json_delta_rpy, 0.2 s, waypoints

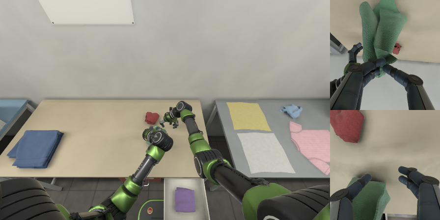R 629 -27 917, 7 7 -100, 4 -100 -7, 60, tips 0 -39 145, 12 38 147, -12 38 147. L 529 67 1032, 67 -7 -74, 7 100 -3, 0, tips 0 3 140, 12 -7 144, -12 -10 146. Base. Head 0 52. Camera 110 0 1761, 62 0 -78, 0 -100 0

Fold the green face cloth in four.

{"right": {"position": {"x": 0.1, "y": 0.1, "z": -0.1}, "grip": 0.48, "thumb": {"thumb_x": 0.0, "thumb_y": -0.3, "thumb_z": 0.0}, "index": {"index_x": 0.0, "index_y": 0.4, "index_z": 0.0}, "middle": {"middle_x": 0.0, "middle_y": 0.4, "middle_z": 0.0}}, "left": {"position": {"x": 0.1, "y": -0.1, "z": 0.0}, "rotation": {"roll": -0.1, "pitch": 0.0, "yaw": -0.1}, "thumb": {"thumb_x": 0.0, "thumb_y": -16.8, "thumb_z": -10.0}, "index": {"index_x": 0.0, "index_y": 16.3, "index_z": -8.2}, "middle": {"middle_x": 0.0, "middle_y": 19.9, "middle_z": -10.3}}, "head": {"pan": 0.2, "tilt": 0.0}}
